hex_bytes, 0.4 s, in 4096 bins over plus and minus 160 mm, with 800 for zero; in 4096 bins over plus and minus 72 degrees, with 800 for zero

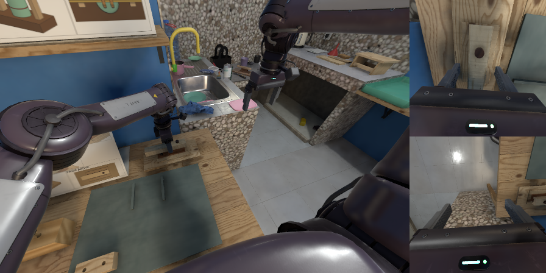R 206 284 450, 0 100 0, -94 0 -34, 110. L -172 500 438, 0 100 1, 31 1 -95, 70. Base. Camera 586, 0 71 70, 100 0 0

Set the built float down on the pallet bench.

8048007FE8008008000008018044988008008005C0800800800
